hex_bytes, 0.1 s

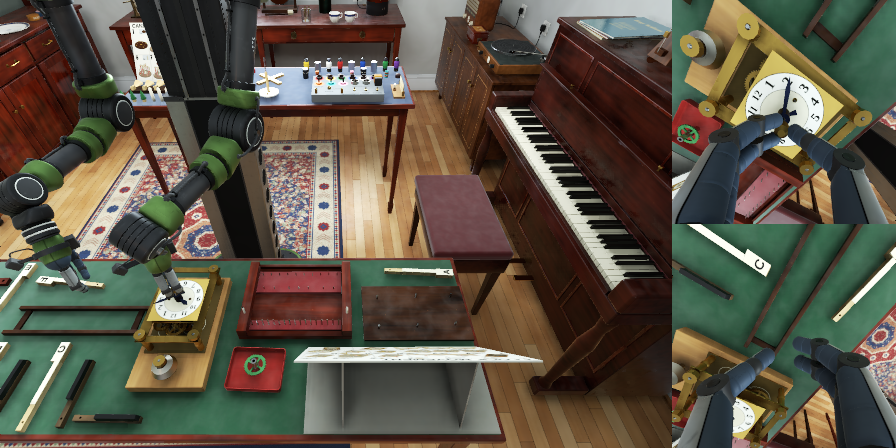R -616 693 501, 0 100 0, -59 0 81, 20, tips 0 -19 146, 12 18 147, -12 18 147. L -397 703 495, 2 100 -4, -51 4 86, 5, tips 0 12 145, 12 -10 146, -12 -11 146. Base. Camera 1655, -1 71 71, 100 1 0

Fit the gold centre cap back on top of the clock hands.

800800800800800800D7680080080080080080080080080080080481B800800800FFF800800800800800800800800800800800800
